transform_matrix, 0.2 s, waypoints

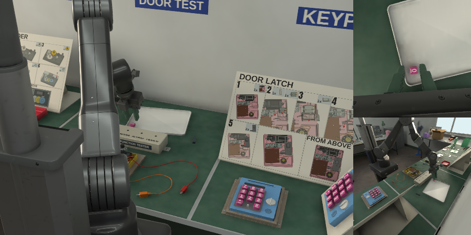R 674 175 826, 35 -3 -94, -7 -100 0, 28. Base. Camera -589 -344 1562, 85 23 -48, 27 -96 1
matrix: 0.935 -0.067 0.348 0.674 -0.062 -0.998 -0.026 0.175 0.349 0.003 -0.937 0.826; gripper: 0.028
base: 0.000 0.000 0.000

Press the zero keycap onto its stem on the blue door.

matrix: 0.935 -0.065 0.349 0.673 -0.061 -0.998 -0.024 0.175 0.350 0.002 -0.937 0.826
